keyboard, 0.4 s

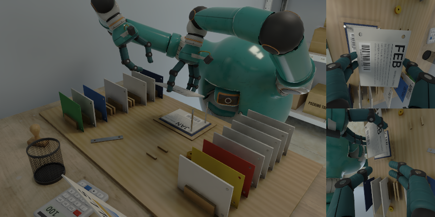R -62 289 855, 54 84 -7, -69 41 -60, 36, tips 0 -27 145, 12 26 146, -12 26 146. L 69 354 797, -23 94 -24, -66 -33 -67, 99, tips 0 58 146, 12 -58 147, -12 -58 147. Base. Camera 512, 1 48 88, 100 -2 0

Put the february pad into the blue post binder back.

R> a9 f9 w32 k1 q2 j9 z48 thumb 0 -20 0 index 0 20 0 middle 0 21 0 L> d10 f25 w19 i11 e1 l11 x15
